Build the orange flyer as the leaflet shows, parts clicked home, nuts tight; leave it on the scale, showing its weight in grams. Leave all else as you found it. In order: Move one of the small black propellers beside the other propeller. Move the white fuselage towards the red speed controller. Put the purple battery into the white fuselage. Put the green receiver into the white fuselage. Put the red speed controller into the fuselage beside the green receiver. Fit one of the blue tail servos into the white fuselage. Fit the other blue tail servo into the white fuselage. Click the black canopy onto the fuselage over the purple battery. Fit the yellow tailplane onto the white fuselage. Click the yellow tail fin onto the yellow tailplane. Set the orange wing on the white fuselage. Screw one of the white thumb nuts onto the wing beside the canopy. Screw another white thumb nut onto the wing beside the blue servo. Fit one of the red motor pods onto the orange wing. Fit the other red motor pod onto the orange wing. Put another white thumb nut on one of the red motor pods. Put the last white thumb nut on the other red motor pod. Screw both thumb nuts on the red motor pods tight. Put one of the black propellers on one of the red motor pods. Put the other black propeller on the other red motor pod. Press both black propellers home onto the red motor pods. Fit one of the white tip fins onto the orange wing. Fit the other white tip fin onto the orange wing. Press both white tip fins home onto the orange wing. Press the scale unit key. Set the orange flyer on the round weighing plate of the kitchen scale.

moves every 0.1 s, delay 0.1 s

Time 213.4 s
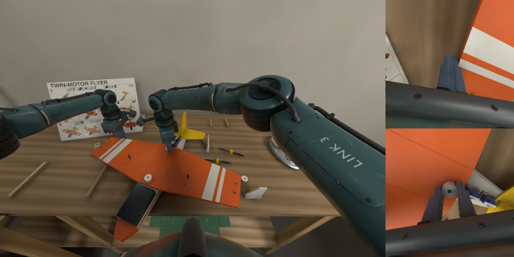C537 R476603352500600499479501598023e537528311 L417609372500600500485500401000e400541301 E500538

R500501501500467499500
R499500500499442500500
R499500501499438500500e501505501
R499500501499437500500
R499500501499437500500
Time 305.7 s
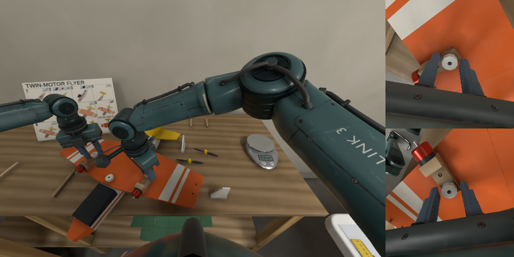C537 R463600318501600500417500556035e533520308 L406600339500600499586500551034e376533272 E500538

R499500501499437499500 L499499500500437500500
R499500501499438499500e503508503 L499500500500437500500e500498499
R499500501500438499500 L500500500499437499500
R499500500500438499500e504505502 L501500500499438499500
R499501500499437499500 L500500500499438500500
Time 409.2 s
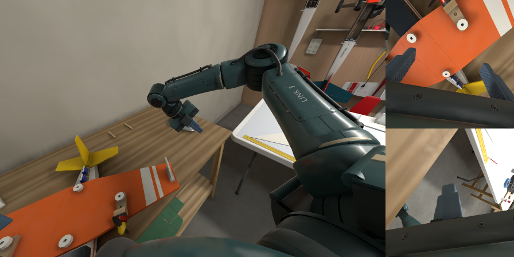C538 R510586361563577508572438531000e544519338 L401573281500600500410500544107e383500210 E473538

R496501516499531510500 L500500500
R495501517499531510500
R494501518499531510500
R494501519500531510500
R493501520502531510500 L500500500500500501500
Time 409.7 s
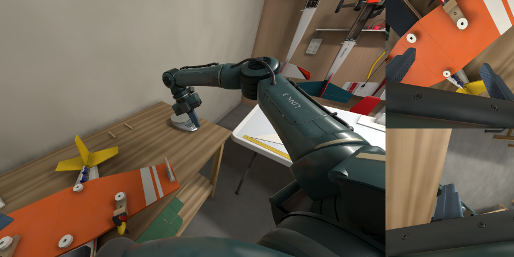C537 R508587370542587474587453486000e544525339 L401573281500600500411500545107e383499211 E473538

R493501522503531510500e499506500
R492501523505531509500
R492500524506531509500
R492501525506531509500
R492500527506531509500
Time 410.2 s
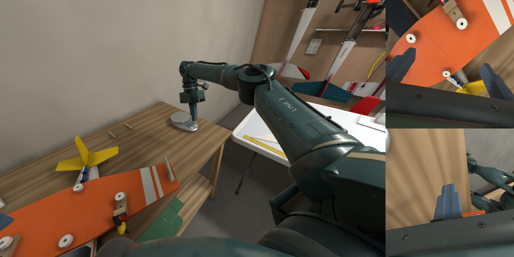C537 R504587382509593465571470436000e543530340 L401573281499600500411499545107e383499211 E473538

R492501528507531507500
R492500529508531506500
R493501529509532504500
R494502530510532504500
R495505529510531503500
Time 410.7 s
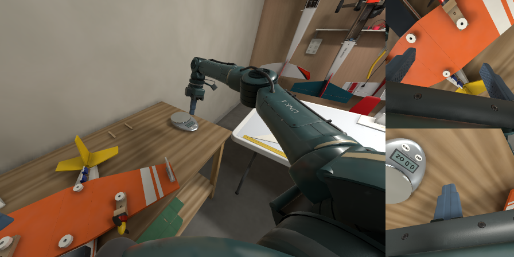C537 R500588397482597482526487404000e545532341 L401573281499600500411499545107e383499211 E473538

R496510526510530503500
R496516521508527503500e514501500
R497525516505517502500
R498533511
R498537506
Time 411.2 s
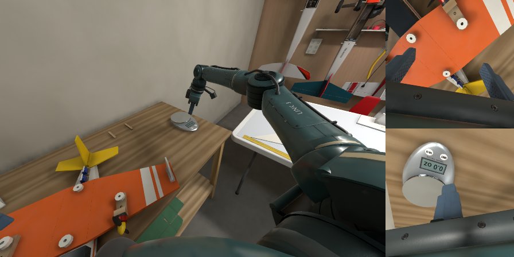C537 R499596408475597504484500401000e550534341 L401573282499600500411499545107e383499211 E473538

R499534503
R500525501
R500516501
R500508501
hold
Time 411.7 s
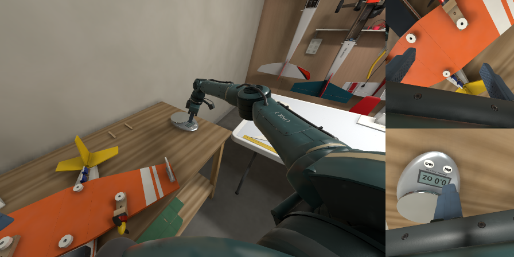C537 R498610409475597504484500401000e546543341 L401573281499600500411499545107e383499211 E473538

hold
R500501499
R501506499
R502512499
R501513499
R501510499
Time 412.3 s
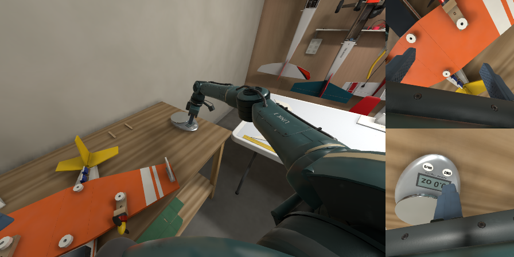C537 R499613409475597504485500401000e546545341 L401573281499600500411499545107e383499211 E473538

R500506499
hold
hold
hold
R500501500
R500503501
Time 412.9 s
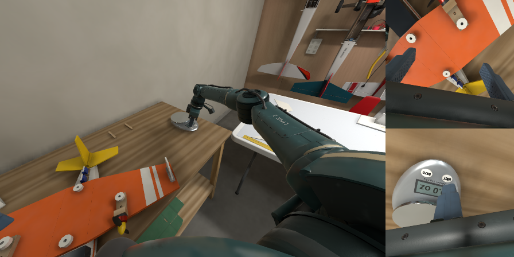C537 R499616408475597504485500401000e546546341 L401573281499600500411499545107e383499211 E473538

R500505501
R499505500
R499505500
R500504500
R500504500
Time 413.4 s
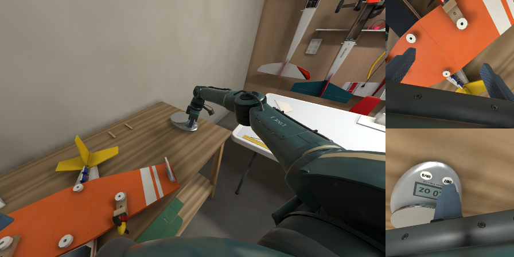C537 R499618409475597504485500401000e545548341 L401573281499600500411499545107e383499211 E473538

R500504500
R500504500
R500504500
R500505500
R500500500
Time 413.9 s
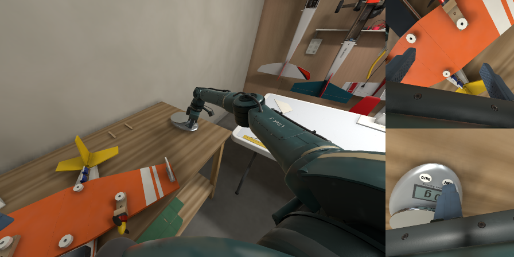C537 R499619409475597504484500401000e544549341 L401573282499600500411499545107e383499211 E473538

R500500500500500500500
hold
hold
hold
hold
R501495500
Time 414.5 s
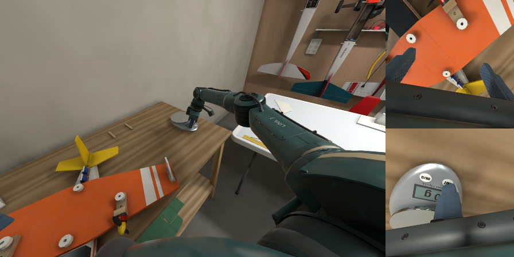C537 R499619409475597504484500401000e544548341 L401573281499600500411499545107e383499211 E473538

R501488500
R501480500
R500476499
R500483500
R500494500
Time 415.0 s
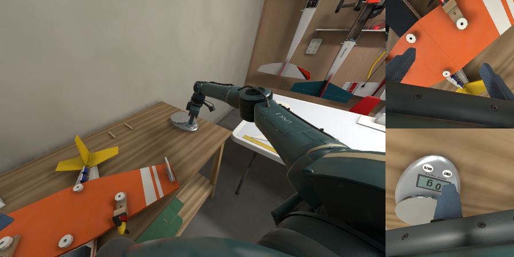C537 R499611409475597504484500401000e548544341 L401573281499600500411499545107e383499211 E473538

hold
hold
hold
R500489499
R501479496500499500500
R506473484500494498500
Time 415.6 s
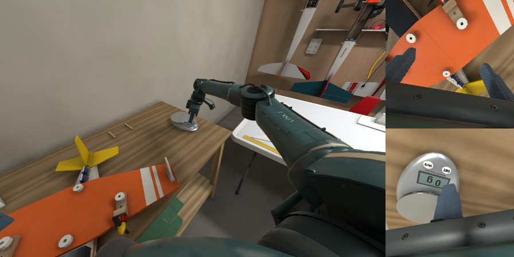C538 R499608408474597504485500401000e548543341 L401573281499600500411499545107e383499211 E473538

R512474469500487496500e540474496
R516475457500483495500
R517478452500481494500
R517479451500480494500
R517480451500479494500
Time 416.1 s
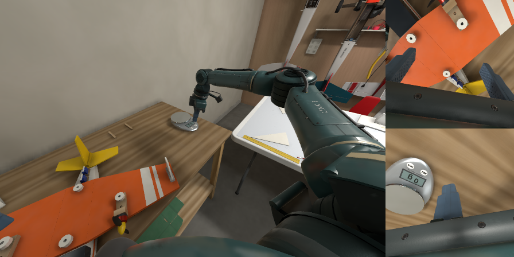C537 R505594390481598500510502401000e567532339 L401573281499600500411499545107e383499211 E473538

R517479451500479494500e530487488
R517479451500479494500e527485487
R517479452501480495500
R517479452502480495500
R516479454502480495500
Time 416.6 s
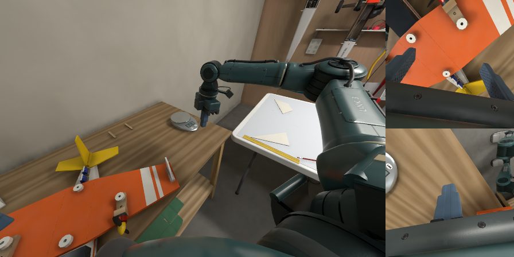C537 R514583365491600497545502411000e583525332 L401573281499600500411499545107e383499211 E473538

R515480456502481495500
R513483463501484496500
R510487471501487496500
R507492481500491497500e505495495
R504495488500495498500
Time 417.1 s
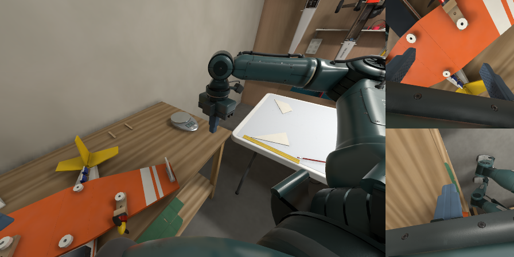C537 R520574346499600500569501428000e593523327 L401573281499600500411499545107e383499211 E473538

R502497494
R501499498500499500500
hold
hold
B500500501
B501496508
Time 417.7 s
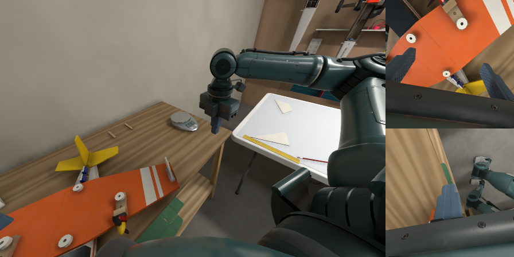C537 R521573344500600500571500430000e594522326 L401573281499600500411499545107e383499211 E473538

B502489520
B504482535
B506475548
B508470558
B509467564
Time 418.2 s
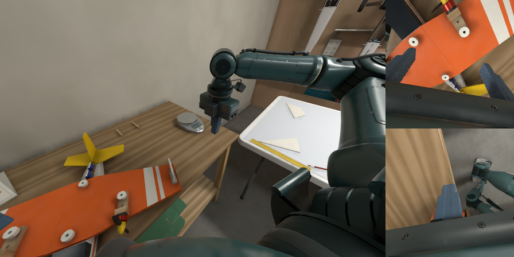C537 R521573344500600500571500430000e594522326 L401573282499600500411499545107e383499211 E473538

B509467566
B509467565
R499500500 B508470560
B506474551
B505480539
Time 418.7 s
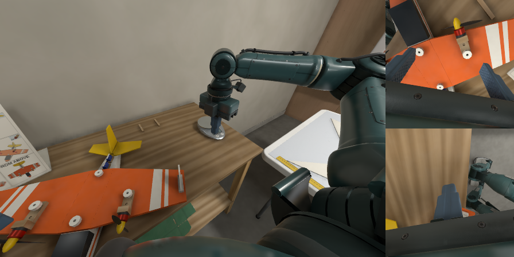C537 R521573344500600500571500430000e593522326 L401573281499600500411499545107e383499211 E473538

B503487526
hold
hold
hold
B500499501 E509500
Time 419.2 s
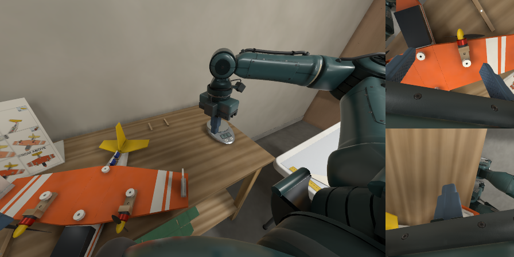C537 R521573344500600500571500430000e594522326 L401573281499600500411499545107e383499211 E473538

E531500
E559500
E576500
E572500
hold
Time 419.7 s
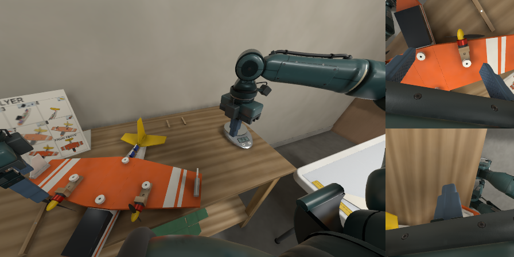C537 R541573338500600500557500418000e609522307 L412573299499600500420499560107e381499233 E483538

hold
hold
hold
hold
hold
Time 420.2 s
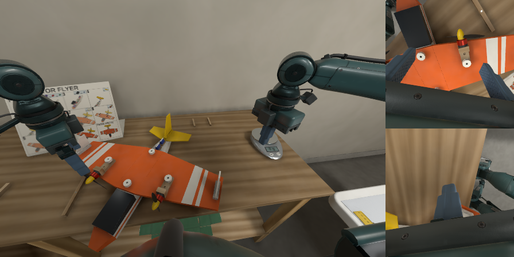C537 R557573331500600500543500410000e620522289 L424573313499600500431499573107e383499253 E493538

hold
R499489500 L493500491500501500500
R495480499500501500540 L485500481500502500500
R478484496500504500540 L477499470500504499500
R461497493500508500540 L472500463500505499500
R450507492500510499533e470484527 L472500463500505500500
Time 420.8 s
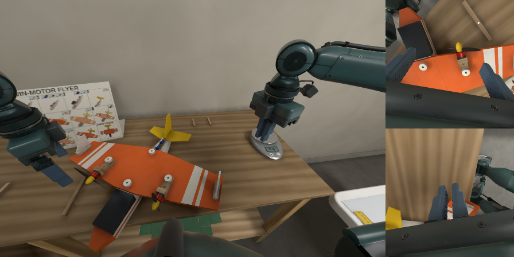C537 R552568330500600500540500408014e618519291 L417573304500600500434500575107e378503244 E493538

R447511492501511499500e464484529 L475501467499505500500
R447513491500511500500e462487528 L482500476499504500500
R447514491500511501500e459491527 L488501484
R447513492500511501500e455492525 L494500492
R447513492501511500500e452493523 L498500497
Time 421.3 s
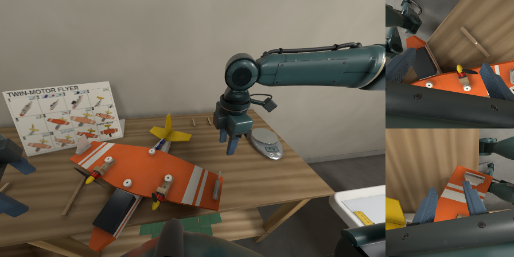C537 R524574325500600500521500402042e599512305 L407573291501600500439500579107e369526227 E493538

R447513492501510500500e449496521
R447513492501510501500e449498517
R447512492500511501500e448499513
R447513491500511500500e446501510
R446513492501511500500e446503507
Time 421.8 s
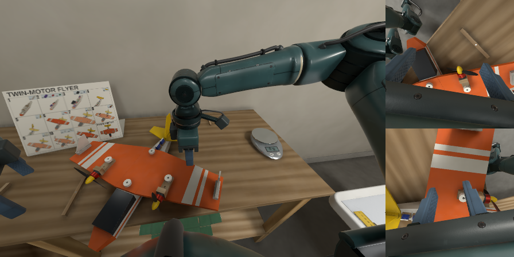C537 R496580320501600500502500400042e572510315 L407573291500600500439500579107e368527227 E493538

R446513492501510501500e446505503
R446513492501510501500e448508500
R447513492500510501500e447509496
R447512492500511501500
R447512492501511501500
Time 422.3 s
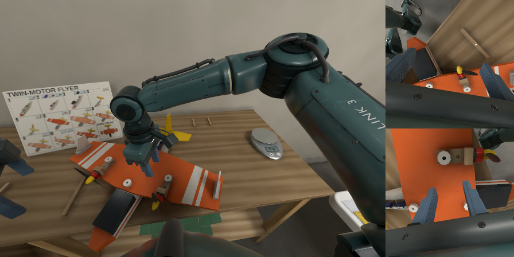C537 R468587315501600499483499401042e543513316 L407573291500600500439500579107e368527227 E493538

R451512492501509501500
R459512493501508501500
R475513497 L500500500
R490514500500502500500e489508496
R498510501e497504499
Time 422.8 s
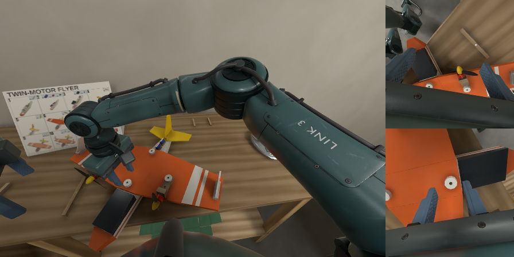C537 R448594312500600500470500405042e522521311 L407573291500600500439500579107e369527227 E493538

Re499499499
hold
hold
R498509501
R496518501501500501500
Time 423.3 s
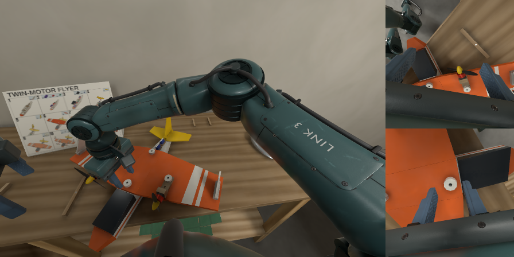C537 R448596312500600500469500405042e520522310 L407573291500600500439500579107e368527227 E493538

R497520501
R499516500
R500509500
hold
hold
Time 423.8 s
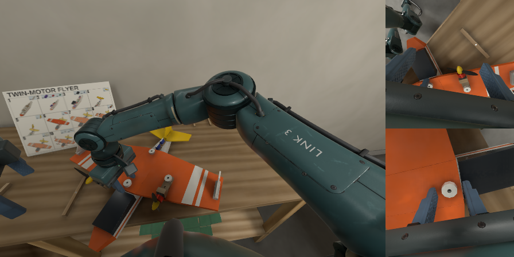C537 R446604312500600500469500405042e519526310 L407573291500600500439500579107e368527227 E493538

R500500500500500500473
hold
hold
hold
hold
hold
